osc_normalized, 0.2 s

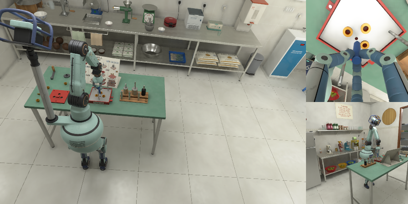R 305 -85 135, -1 -1 -100, 12 -99 1, 12, tips 0 -14 146, 11 7 146, -12 7 146. Base. Camera -1055 -401 1437, 68 -11 -73, -3 -99 11

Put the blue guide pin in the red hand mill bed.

[0.002, 0.001, -0.096, 0.000, 0.000, 0.000, 1.00, 0.000, 0.000, 0.000, 0.000, 0.000, 0.000, 0.000, 0.000, 0.000, 0.000, 0.000, 0.000]
